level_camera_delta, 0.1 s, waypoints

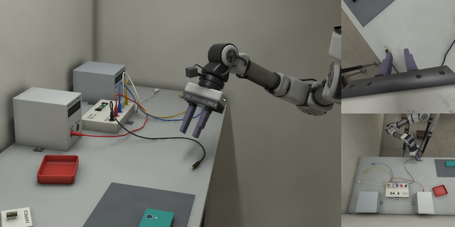R 79 442 1080, -36 83 -44, -79 -2 61, 30. Camera 524, 2 34 94, 100 -6 0

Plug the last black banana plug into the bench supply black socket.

R539516497500481499500
